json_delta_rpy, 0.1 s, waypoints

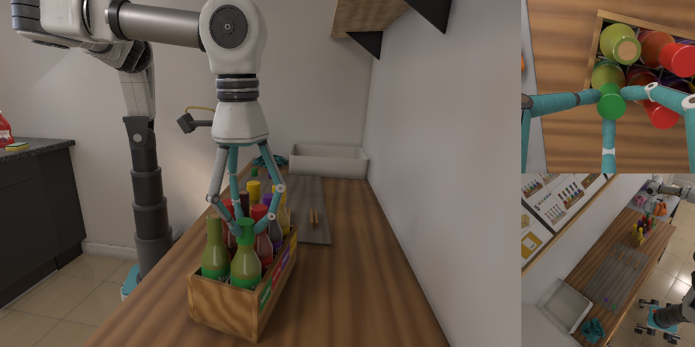R 340 -785 202, 4 3 -100, 74 67 5, 24, tips 0 -15 198, 17 11 199, -16 11 199. Base. Camera 301 -1200 427, 15 94 -30, 99 -15 1

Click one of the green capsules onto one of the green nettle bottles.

{"arm": {"position": {"x": 0.2, "y": -0.2, "z": -0.4}, "rotation": {"roll": -0.1, "pitch": -0.1, "yaw": 0.0}, "grip": 0.06, "thumb": {"thumb_x": 0.0, "thumb_y": 2.5, "thumb_z": -1.0}, "index": {"index_x": -3.9, "index_y": -2.5, "index_z": -1.5}, "middle": {"middle_x": 4.0, "middle_y": -2.4, "middle_z": -1.5}}, "base": {"forward": 0.0, "left": -0.5, "turn_left": 0.0}}
